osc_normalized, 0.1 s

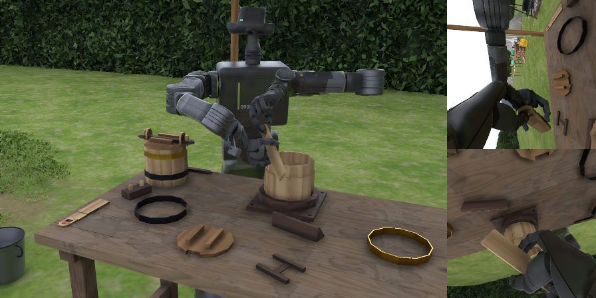R 554 -34 242, -23 97 -12, -44 -22 -87, 54, tips 14 12 124, 24 81 126, 6 81 125, -10 41 60, -22 40 54. L 467 -39 293, 76 3 -65, -19 97 -17, 4, tips 15 -38 125, 24 -56 125, 6 -57 125, -9 -41 57, -21 -40 52. Base. Camera 1738 -306 638, -95 10 -31, 11 99 0

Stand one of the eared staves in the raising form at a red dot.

[0.000, 0.000, 0.000, 0.000, 0.000, 0.000, -0.12, 0.000, 0.000, 0.000, 0.000, 0.000, 0.000, 0.000, 0.000, 0.000, 0.000, -0.003, 0.008, 0.000, 0.000, 0.000, 0.000, 0.000, 0.000, 0.000, 0.000, 0.000, 1.00, 0.000, 0.000, 0.000, 0.000, 0.000, 0.000, 0.000, 0.000, 0.000, 0.000, 0.000, 0.000, 0.000, 0.000, 0.000, 0.000, 0.000, 0.000]
